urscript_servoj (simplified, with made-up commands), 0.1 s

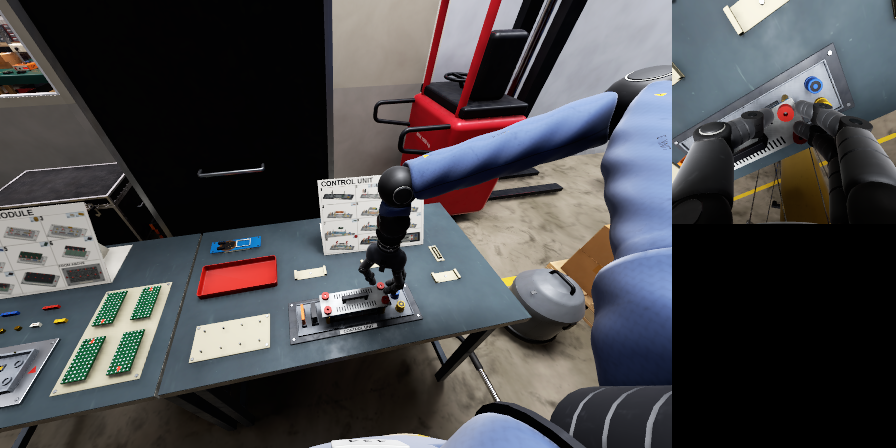R joints 103 47 -122 132 -68 -8 -66, 542 -248 111, 0 -1 -100, -56 -83 0, 26, tips 0 -25 177, 15 23 178, -15 24 178. Torso joints 810. Base. Head -12 43. Camera 137 -24 781, 71 -14 -68, -20 -98 0
servoj([1.8045, 0.8272, -2.1312, 2.3006, -1.1838, -0.1408, -1.1486])
rq_move(211)
set_thumb([0.000, -0.025, 0.177])
set_index([0.015, 0.023, 0.178])
set_middle([-0.015, 0.024, 0.178])
set_torso([0.810])
set_base([0.000, 0.000, 0.0000])
set_head([-0.2016, 0.7494])

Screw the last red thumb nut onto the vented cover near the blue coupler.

servoj([1.8132, 0.8245, -2.1474, 2.3026, -1.1675, -0.1435, -1.5869])
set_torso([0.811])
set_base([0.000, 0.000, -0.0002])
set_head([-0.2035, 0.7497])
